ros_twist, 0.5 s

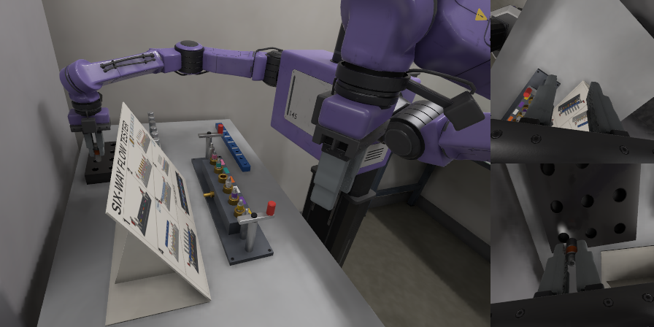R 642 -296 98, 0 0 -100, -99 17 0, 15. L 400 331 330, 0 0 -100, 95 31 0, 41. Base. Camera 660 512 534, -47 -71 -53, -86 50 10

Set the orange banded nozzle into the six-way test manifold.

right_twist: {linear: {x: -0.213, y: 0.013, z: 0.081}, angular: {x: 0.00, y: 0.00, z: 0.00}}
right_gripper: {position: 0.000}
left_twist: {linear: {x: 0.000, y: 0.000, z: 0.000}, angular: {x: 0.00, y: 0.00, z: 0.00}}
left_gripper: {position: 0.041}
cmd_vel: {linear: {x: 0.000, y: 0.000}, angular: {z: 0.000}}
